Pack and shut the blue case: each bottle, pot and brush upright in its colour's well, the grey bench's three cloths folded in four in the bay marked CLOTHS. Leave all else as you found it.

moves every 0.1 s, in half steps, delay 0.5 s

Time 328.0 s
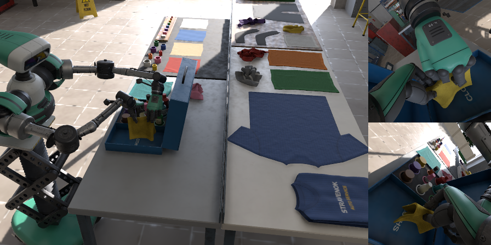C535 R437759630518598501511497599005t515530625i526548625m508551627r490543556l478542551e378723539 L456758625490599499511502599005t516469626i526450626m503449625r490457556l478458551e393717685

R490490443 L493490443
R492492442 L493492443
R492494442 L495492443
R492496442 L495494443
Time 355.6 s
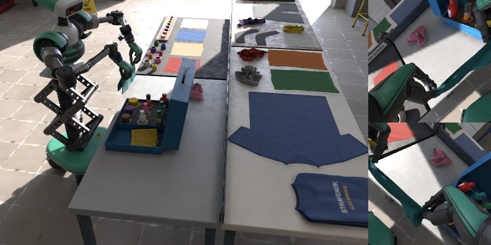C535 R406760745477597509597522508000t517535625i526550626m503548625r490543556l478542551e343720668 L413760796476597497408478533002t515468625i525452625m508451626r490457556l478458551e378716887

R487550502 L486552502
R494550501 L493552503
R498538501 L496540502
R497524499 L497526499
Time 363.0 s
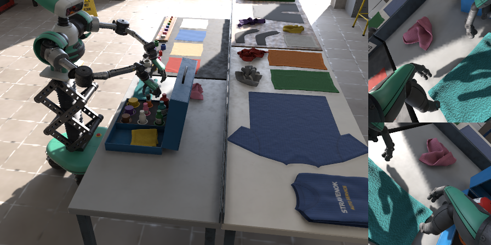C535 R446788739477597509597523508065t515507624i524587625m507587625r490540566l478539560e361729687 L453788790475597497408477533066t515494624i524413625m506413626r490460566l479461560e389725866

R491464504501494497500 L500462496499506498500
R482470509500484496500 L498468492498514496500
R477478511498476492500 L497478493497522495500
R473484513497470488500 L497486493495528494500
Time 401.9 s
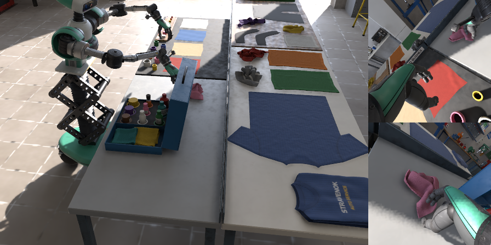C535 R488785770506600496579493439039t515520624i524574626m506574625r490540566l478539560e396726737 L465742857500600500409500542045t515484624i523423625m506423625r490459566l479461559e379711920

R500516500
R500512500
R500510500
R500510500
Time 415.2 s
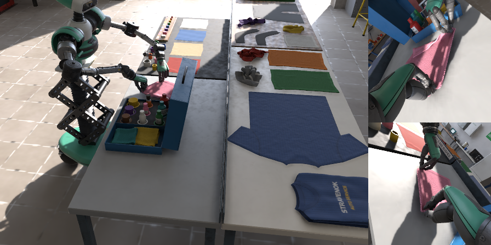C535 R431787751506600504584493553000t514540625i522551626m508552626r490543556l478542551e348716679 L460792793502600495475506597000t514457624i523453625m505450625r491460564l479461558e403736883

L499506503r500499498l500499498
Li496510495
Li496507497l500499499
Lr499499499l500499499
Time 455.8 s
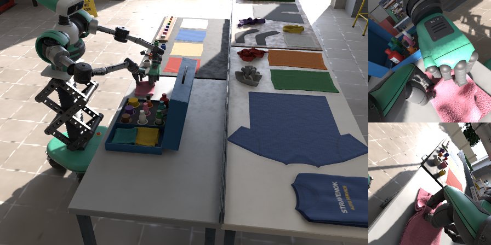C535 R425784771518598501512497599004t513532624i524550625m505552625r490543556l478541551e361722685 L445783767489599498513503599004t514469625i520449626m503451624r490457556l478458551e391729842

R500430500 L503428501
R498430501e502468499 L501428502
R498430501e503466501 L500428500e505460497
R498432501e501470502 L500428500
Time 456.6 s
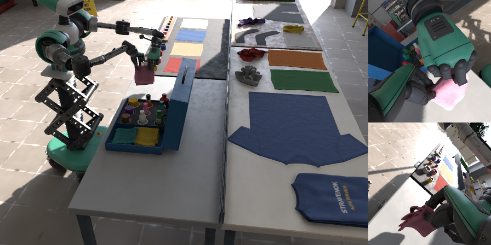C535 R426755771518598501513497599004t513532624i524550625m505552625r490543556l478541551e361710683 L445754767489599498513503599004t514469625i520449626m503451624r490457556l478458551e394718845

R499458503 L503458501
R498474501 L503472501
R498488501
hold
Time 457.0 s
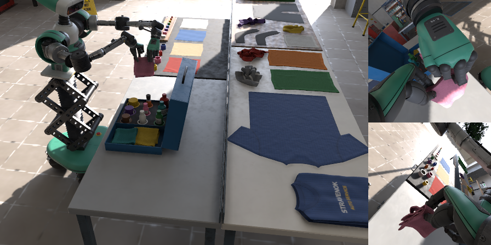C535 R426740771518598501513497599004t513532624i524550625m505552625r490543556l478541551e361704684 L445740767489599498513503599004t514469625i520449626m503451624r490457556l478458551e394710843

L501500502
hold
hold
hold
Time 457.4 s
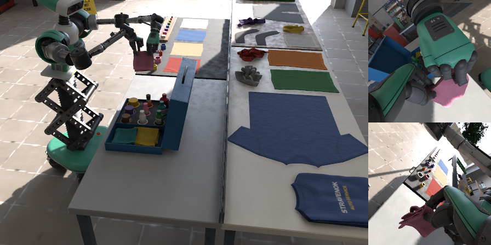C535 R425731771518598501513497599004t513532624i524550625m505552625r490543556l478541551e362701685 L445730767489599498513503599004t515469625i520449626m503451624r490457556l478458551e394705841

hold
hold
hold
hold
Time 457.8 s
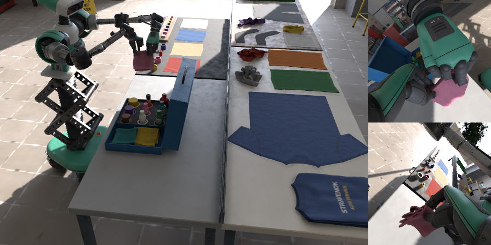C535 R425730771518598500513497599004t513532624i524550625m505552625r490543556l478541551e362701685 L445730767489599498513503599004t515469625i520449626m503451624r490457556l478458551e394705841

hold
hold
hold
hold
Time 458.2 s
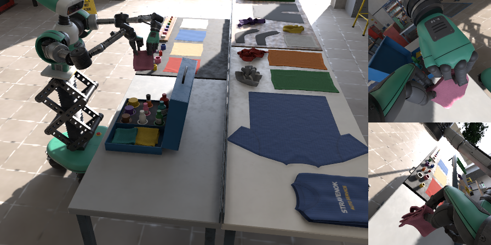C535 R425730771518598500513497599004t513532624i524550625m505552625r490543556l478541551e362701685 L445730767489599498513503599004t515469625i520449626m503451624r490457556l478458551e394705841

hold
hold
hold
hold
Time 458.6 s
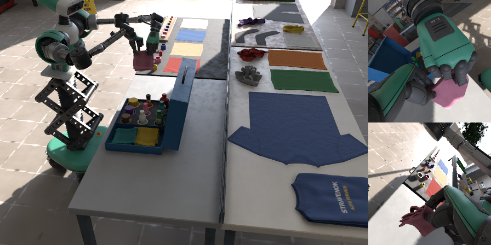C535 R425730771518598500513497599004t513532624i524550625m505552625r490543556l478541551e362701685 L445730767489599498513503599004t515469625i520449626m503451624r490457556l478458551e394705841

hold
hold
hold
hold
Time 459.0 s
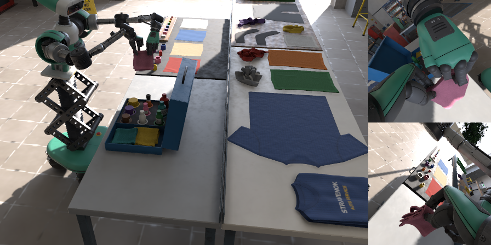C535 R425730771518598500513497599004t513532624i524550625m505552625r490543556l478541551e362701685 L445730767489599498513503599004t515469625i520449626m503451624r490457556l478458551e394705841

hold
hold
hold
hold
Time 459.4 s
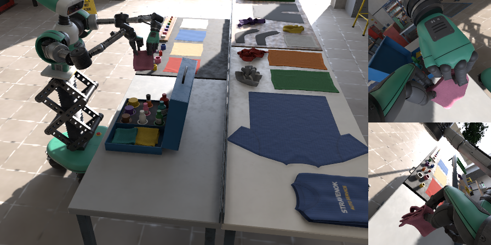C535 R425730771518598500513497599004t513532624i524550625m505552625r490543556l478541551e362701685 L445730767489599498513503599004t515469625i520449626m503451624r490457556l478458551e394705841

hold
R500500504 L503500505
R505500533e513490518 L506500535
R504502547 L507500548
R496502473 L499500474
R486500400 L489500401
R494500474e490502489 L497498475e501492488
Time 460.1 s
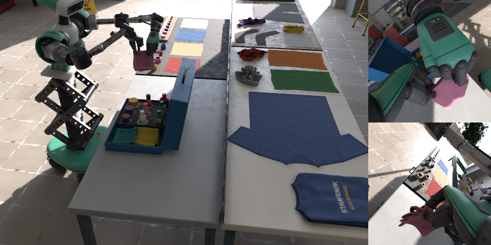C535 R425730771518598500513497599004t513532624i524550625m505552625r490543556l478541551e362701685 L445730767489599498513503599004t515469625i520449626m503451624r490457556l478458551e394705841

R508500587e545484558 L510498586e501504577
R505500539e514494515 L508500540e500498524
R490500432e455510446 L494500432
R493500470e489504485 L495500471
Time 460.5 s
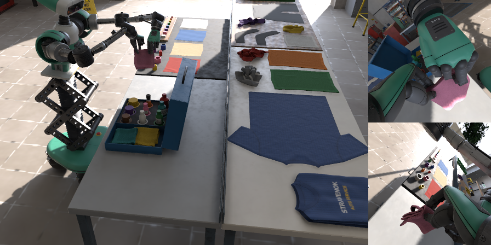C535 R426731774518598500512498599004t513532624i524550625m505552625r490543556l478541551e363700686 L446730770489599497513504599004t515469625i520449626m503451624r490457556l478458551e394705843

R505500571e544488556 L505498571
R505500539e516496519 L506500541
R492500442e459510451 L496502444
R489500439 L493500439
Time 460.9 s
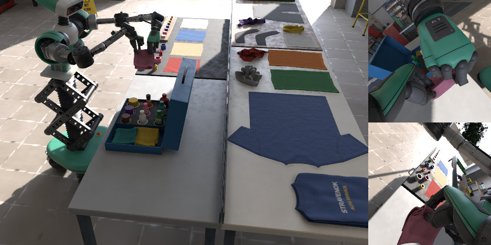C535 R426730774518598500512498599004t513532624i524550625m505552625r490543556l478541551e363700687 L446730770489599498513504599004t515469625i520449626m503451624r490457556l478458551e394705843

R496500502 L498498501
R503500539 L505500539
L506500537
R501500517
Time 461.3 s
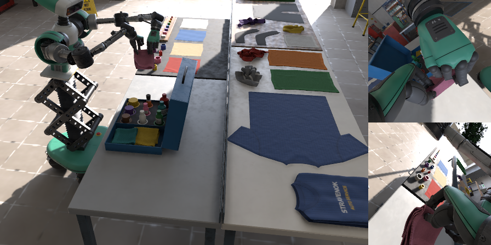C535 R426731774518598500513497599004t513532624i524550625m505552625r490543556l478541551e364700687 L446730770489599498513504599004t515469625i520449626m503451624r490457556l478458551e394705844

hold
hold
hold
hold
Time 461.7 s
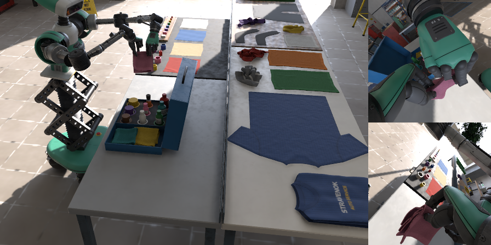C535 R425731769518598501513497599004t513532624i524550625m505552625r490543556l478541551e361701684 L445730765489599499513503599004t515469625i520449626m503451624r490457556l478458551e394704840

hold
hold
L502500504
hold
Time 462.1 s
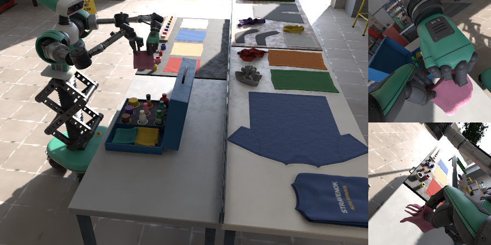C535 R425731771518598501513497599004t513532624i524550625m505552625r490543556l478541551e362701685 L445730766489599498513503599004t515469625i520449626m503451624r490457556l478458551e394704841

hold
hold
hold
hold
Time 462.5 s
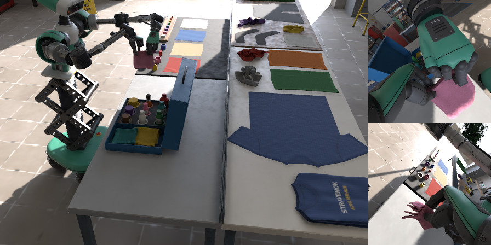C535 R425731771518598500513497599004t513532624i524550625m505552625r490543556l478541551e362701685 L445730767489599498513503599004t515469625i520449626m503451624r490457556l478458551e394704841

hold
hold
hold
hold
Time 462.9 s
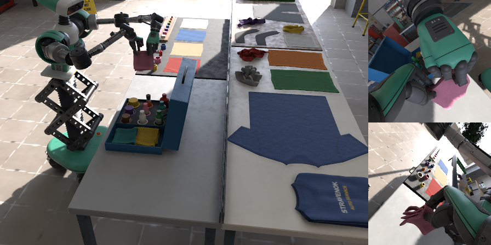C535 R425731771518598501513497599004t513532624i524550625m505552625r490543556l478541551e362701685 L445730767489599498513503599004t515469625i520449626m503451624r490457556l478458551e394704841

hold
hold
hold
hold
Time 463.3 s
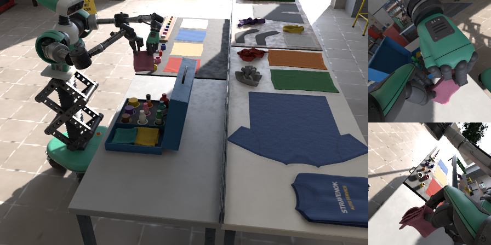C535 R425731771518598501513497599004t513532624i524550625m505552625r490543556l478541551e362701685 L445730767489599498513503599004t515469625i520449626m503451624r490457556l478458551e394704841

hold
hold
hold
hold
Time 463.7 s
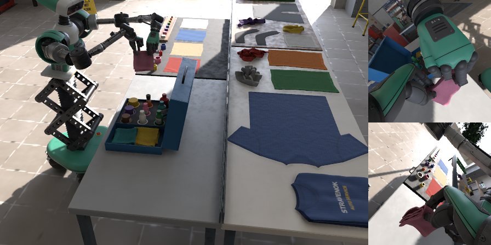C535 R425731771518598501513497599004t513532624i524550625m505552625r490543556l478541551e362701685 L445730767489599498513503599004t515469625i520449626m503451624r490457556l478458551e394704841

hold
hold
hold
hold
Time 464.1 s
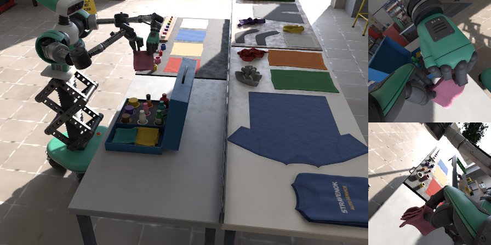C535 R425731771518598501513497599004t513532624i524550625m505552625r490543556l478541551e362701685 L445730767489599498513503599004t515469625i520449626m503451624r490457556l478458551e394704841

hold
hold
hold
hold
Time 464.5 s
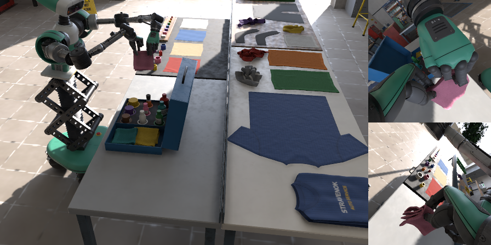C535 R425731771518598501513497599004t513532624i524550625m505552625r490543556l478541551e362701685 L445730767489599498513503599004t515469625i520449626m503451624r490457556l478458551e394704841

hold
hold
hold
hold
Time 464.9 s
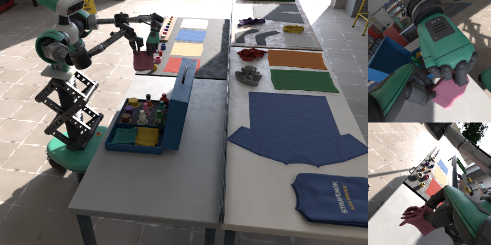C535 R425731771518598501513497599004t513532624i524550625m505552625r490543556l478541551e362701685 L445730767489599498513503599004t515469625i520449626m503451624r490457556l478458551e394704841

hold
hold
hold
hold
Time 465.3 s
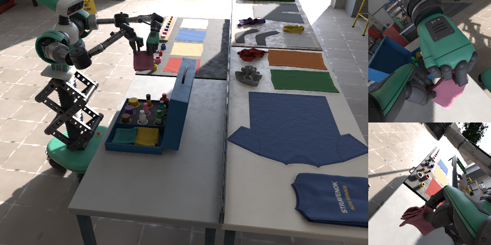C535 R425731771518598501513497599004t513532624i524550625m505552625r490543556l478541551e362701685 L445730767489599498513503599004t515469625i520449626m503451624r490457556l478458551e394704841

hold
hold
hold
hold
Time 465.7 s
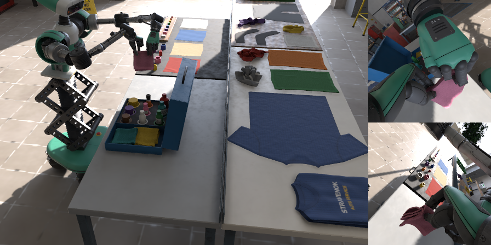C535 R425731771518598501513497599004t513532624i524550625m505552625r490543556l478541551e362701685 L445730767489599498513503599004t515469625i520449626m503451624r490457556l478458551e394704841

hold
hold
hold
hold
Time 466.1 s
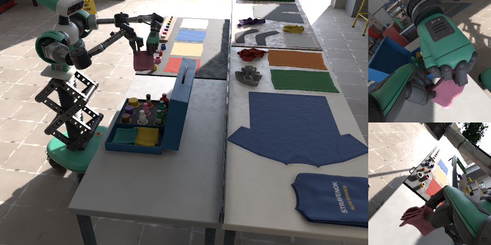C535 R425731771518598501513497599004t513532624i524550625m505552625r490543556l478541551e362701685 L445730767489599498513503599004t515469625i520449626m503451624r490457556l478458551e394704841

hold
B500497500
B500491500
B501485500
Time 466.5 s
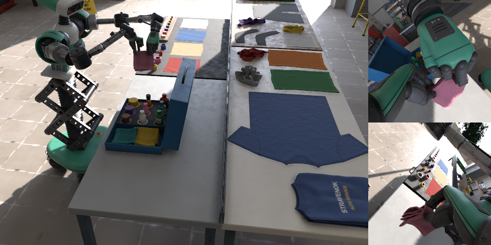C535 R425731771518598501513497599004t513532624i524550625m505552625r490543556l478541551e362701685 L445730767489599498513503599004t515469625i520449626m503451624r490457556l478458551e394704841

B502479500
B502474500
B502469500
B502464500
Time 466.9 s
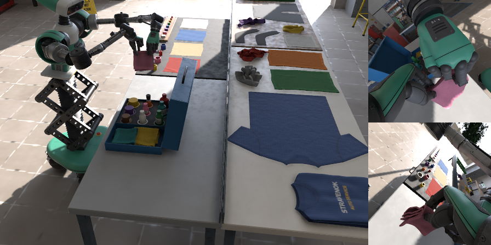C535 R425731771518598500513497599004t513532624i524550625m505552625r490543556l478541551e362701684 L445730767489599498513503599004t515469625i520449626m503451624r490457556l478458551e394704841

R498498501 B502458500
B502454500
B503450500
B504446500
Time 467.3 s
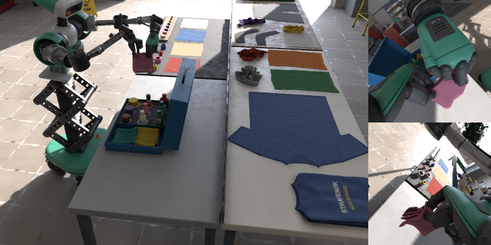C535 R425731762518598500513497599004t513532624i524550625m505552625r490543556l478541551e361701676 L445730758489599498513503599004t515469625i520449626m503451624r490457556l478458551e394704832

B504442500
B504440500
B504437500
B504435500
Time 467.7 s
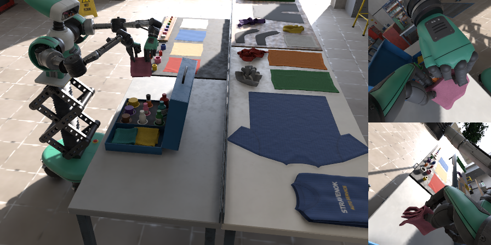C535 R424731745518598500513497599004t513532624i524550625m505552625r490543556l478541551e360701659 L443730741489599498513504599004t515469625i520449626m503451624r490457556l478458551e392704815

B503433500
B504432500
B504432500
B504432500
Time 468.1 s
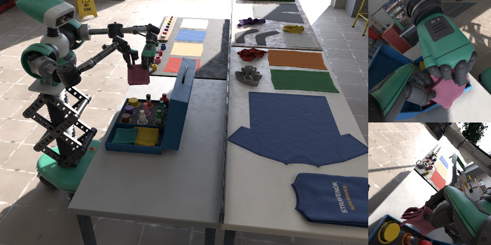C535 R422731720518598500513497599004t513532624i524550625m505552625r490543556l478541551e358701634 L442730716489599498513503599004t515469625i520449626m503451624r490457556l478458551e391704790

B504432500
B504432500
B504434499
B504436499
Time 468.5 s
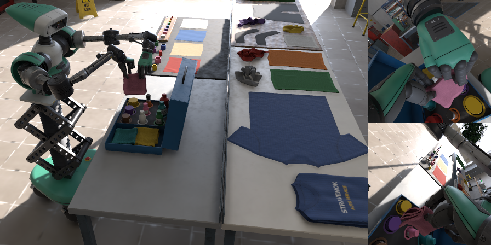C535 R420731691518598500513497599004t513532624i524550625m505552625r490543556l478541551e356701605 L440730687489599498513503599004t515469625i520449626m503451624r490457556l478458551e389704762

B504439500
B504441501
B503444500
B503448500
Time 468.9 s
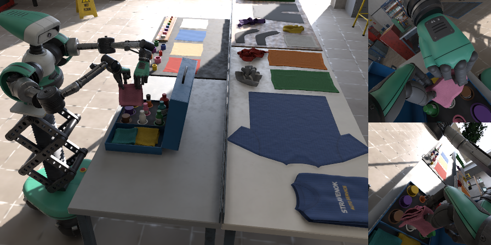C535 R418731662518598501513497599004t513532624i524550625m505552625r490543556l478541551e354701576 L438730658489599498513503599004t515469625i520449626m503451624r490457556l478458551e387704732

B503453500
B503457500
B502461500
B502466500
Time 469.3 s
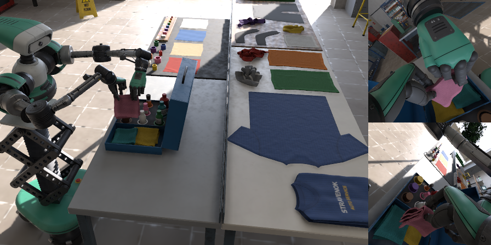C535 R416731632518598501513497599004t513532624i524550625m505552625r490543556l478541551e352701543 L436730628489599498513503599004t515469625i520449626m503451624r490457556l478458551e385704699

B502472500
B501478500
B501483500
B501489500
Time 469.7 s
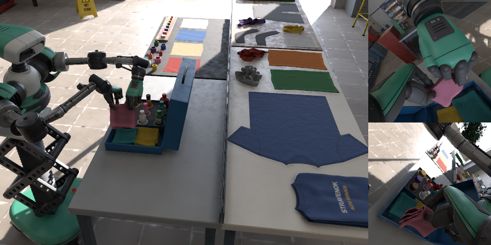C535 R415731614518598501513497599004t513532624i524550625m505552625r490543556l478541551e351701528 L434730610489599498513503599004t515469625i520449626m503451624r490457556l478458551e384704684

B500494500
hold
hold
hold
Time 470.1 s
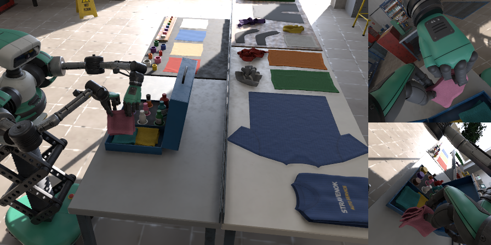C535 R414731601518598501513497599004t513532624i524550625m505552625r490543556l478541551e350701516 L434730597489599498513503599004t515469625i520449626m503451624r490457556l478458551e383704672

hold
hold
hold
hold
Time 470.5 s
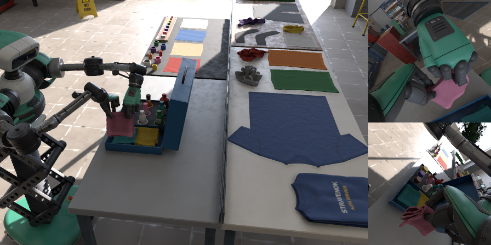C535 R414731598518598501513497599004t513532624i524550625m505552625r490543556l478541551e350701512 L433730594489599498513503599004t515469625i520449626m503451624r490457556l478458551e382704669

hold
R500500500 L500500500
R500500500 L500500500
hold
